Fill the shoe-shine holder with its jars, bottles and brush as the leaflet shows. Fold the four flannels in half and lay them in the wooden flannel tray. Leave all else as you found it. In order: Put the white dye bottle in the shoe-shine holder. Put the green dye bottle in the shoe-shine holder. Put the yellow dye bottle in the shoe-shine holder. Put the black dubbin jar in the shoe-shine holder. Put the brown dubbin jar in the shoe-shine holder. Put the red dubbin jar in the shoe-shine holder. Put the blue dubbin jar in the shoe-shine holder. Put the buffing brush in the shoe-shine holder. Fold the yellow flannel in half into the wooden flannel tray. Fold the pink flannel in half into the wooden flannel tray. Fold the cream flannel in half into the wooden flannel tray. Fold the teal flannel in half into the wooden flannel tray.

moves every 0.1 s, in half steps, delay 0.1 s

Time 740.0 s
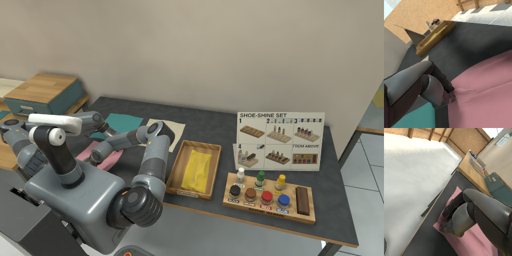C542 R360748442497600501403497526012t517522624i524553625m506548625r487540567e462661420 L384748490501600499404501527000t517471623i523455623m506452623r487460566e301670443

Rt500507499i500496499m500499499 Li499514493m500512493r500500497
Rt501516497i500496498m500495497r500500499 Lt504469487r500500497
Rt500506500i500499500m500499500r500499500 Lm500512494
Rt501512498i500498500m500497499r500500499 L500504500t504469487r500500497
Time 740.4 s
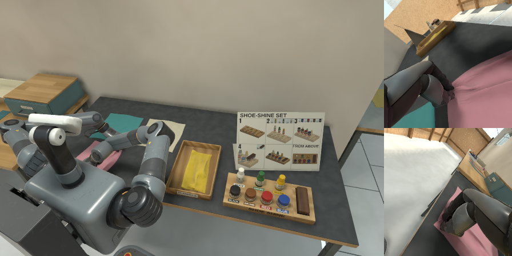C542 R360748442497600501403497525002t517528623i524547623m506545623r487540566e462661420 L384748490502600499404502527000t517468623i523454623m506455622r487460562e301670443

R498500500t502520494i499492497m500493496r500500498 L500502500t504468487
Rt504532487i499485493m500488492r500500497 Lr500500497
Rt503529488i499485493m500489493r500500497 Lr500499497
Rr500500497
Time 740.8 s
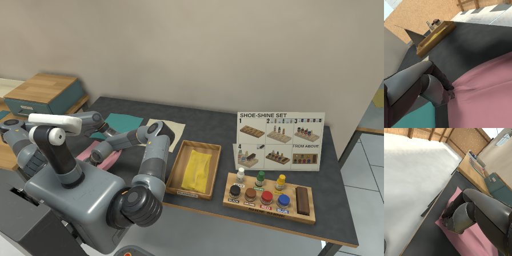C542 R360748442497600501403496525000t517538621i523547624m506542622r487540564e462661420 L384748490502600499404502527000t517468623i523453624m506456623r487460559e301670443

Rt504523490i499484492r500500497 Lt504468486
Rt504524489r500500497 Lr500499499
Rr500500497
Lr500499499
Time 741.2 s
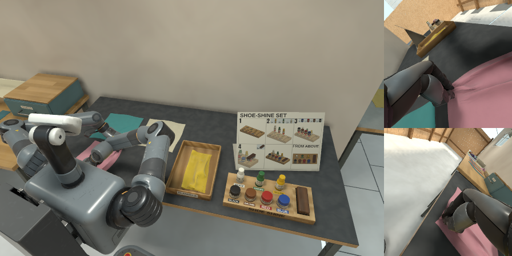C542 R360748442496600501403496525000t517541621i524548624m506541622r487540560e462661420 L384748490502600499404502527000t517467623i523453624m506456623r487458557e301670443

Rr500501498
R500500500r500501498
R500496500 L500498500
R500490500r500501499 L498494500
R500486502r500501499 L500488500
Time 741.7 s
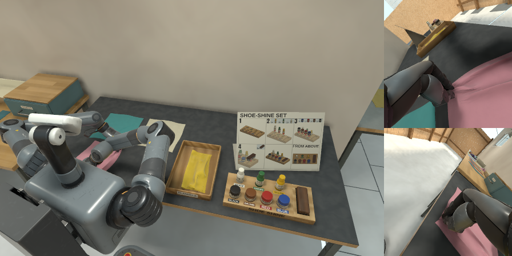C542 R360748442496600501403496525000t517541621i524548624m506541622r487541557e462661420 L384747490502600499404502527000t517467623i523453624m506456623r486457556e301670443

R500484502 L500484500
R500484500r500501499 L502484500
R500486500 L502486498
R500490500
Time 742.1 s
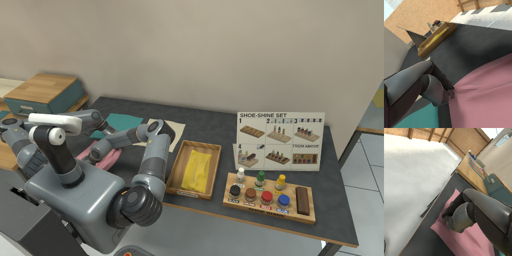C542 R360745442496600501403496525000t517541621i524548624m506541622r486543556e462659420 L384744490502600499404502527000t517467623i523453624m506456623r486457556e301668443

Ri499484492m500494494
Ri499487492m500496494
hold
Rt502515493i499489494m500498497r500501498
